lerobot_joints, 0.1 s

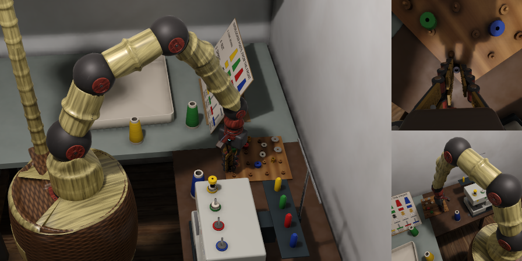R joints 1 27 38 88 0 28 -30, 583 -7 37, -1 0 -100, 49 -87 -1, 13. Torso joints 253. Base. Camera -168 -1185 1521, 33 65 -69, 89 -46 0
{"j1.pos": 0.9, "j2.pos": 26.8, "j3.pos": 37.6, "j4.pos": 87.7, "j5.pos": 0.3, "j6.pos": 28.1, "j7.pos": -30.5, "grip.pos": 10, "t1.pos": 253.4, "forward.pos": 0.0, "left.pos": 0.0, "turn_left.pos": 0.0}

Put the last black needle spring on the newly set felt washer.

{"j1.pos": 0.8, "j2.pos": 26.8, "j3.pos": 37.6, "j4.pos": 87.7, "j5.pos": 0.3, "j6.pos": 28.1, "j7.pos": -30.5, "grip.pos": 9, "t1.pos": 253.4, "forward.pos": 0.1, "left.pos": 0.0, "turn_left.pos": 0.0}
